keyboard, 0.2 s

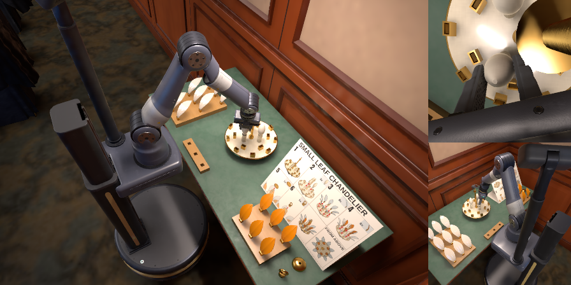R 158 965 874, 4 96 28, 99 1 -17, 34. Base. Camera 1096, 1 78 63, 100 -1 0

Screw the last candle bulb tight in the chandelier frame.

> a1 e20 x13
